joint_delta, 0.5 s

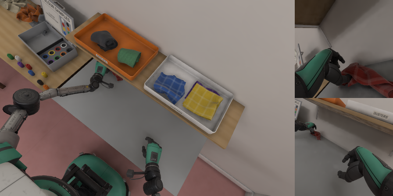R joints 48 81 -60 136 25 -27 71, 458 -138 142, 26 42 -87, 89 25 38, 18, tips 15 24 124, 15 70 126, 6 43 74, -10 40 66, -21 39 59. L joints 74 41 -96 62 -25 -47 130, 750 365 58, 70 19 -69, -61 -34 -72, 26, tips 15 -18 125, 15 -76 125, 6 -43 74, -10 -40 66, -21 -39 60. Torso joints 221. Base. Camera 322 -132 978, 38 15 -91, 58 -81 11

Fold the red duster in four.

R500500500500500500500499t500500500i500500500m500500499r500500500l501500500 L501498503485496513504501t500500500m500500500l500500500 B500500500
